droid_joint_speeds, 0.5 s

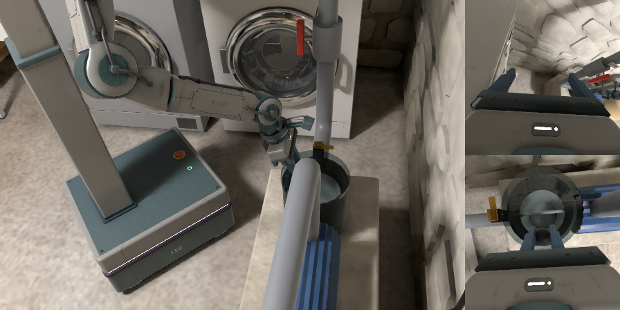R joints -19 29 74 14 -41 -131, 316 -556 621, 26 -27 -93, -71 -70 1, 28. L joints 21 -9 73 43 -66 140, 680 -1 892, 41 -74 -53, -65 -65 39, 110. Torso joints 869. Camera -128 -1151 1453, 29 64 -72, 84 -52 -13

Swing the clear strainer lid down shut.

[0.01, -0.01, -0.03, -0.01, 0.02, -0.01, 0.79, 0.00, 0.00, 0.00, 0.00, 0.00, 0.00, 0.00, 0.000]
